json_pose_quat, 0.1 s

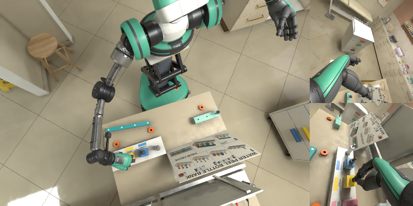R 514 -497 163, 4 1 -100, 62 78 3, 3, tips 16 37 124, 24 54 125, 7 56 125, -11 43 56, -22 42 51. L 384 315 545, 86 -39 -34, -22 -87 44, 96, tips 15 12 123, 21 -106 124, 4 -106 125, -13 -107 122, -28 -104 102. Base. Camera 543 -349 1110, -24 12 -96, 45 89 0
{"right": {"position": [0.514, -0.497, 0.163], "rotation": [0.018, 0.330, 0.944, 0.012], "gripper": 0.003, "thumb": [0.016, 0.037, 0.124], "index": [0.024, 0.054, 0.125], "middle": [0.007, 0.056, 0.125], "ring": [-0.011, 0.043, 0.056], "little": [-0.022, 0.042, 0.051]}, "left": {"position": [0.384, 0.315, 0.545], "rotation": [0.252, 0.818, 0.025, 0.516], "gripper": 0.096, "thumb": [0.015, 0.012, 0.123], "index": [0.021, -0.106, 0.124], "middle": [0.004, -0.106, 0.125], "ring": [-0.013, -0.107, 0.122], "little": [-0.028, -0.104, 0.102]}, "base": [0.000, 0.000, 0.000]}

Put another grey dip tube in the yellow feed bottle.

{"right": {"position": [0.514, -0.497, 0.144], "rotation": [0.018, 0.330, 0.944, 0.011], "gripper": 0.000, "thumb": [0.016, 0.044, 0.122], "index": [0.023, 0.052, 0.124], "middle": [0.006, 0.052, 0.123], "ring": [-0.011, 0.044, 0.056], "little": [-0.021, 0.042, 0.051]}}
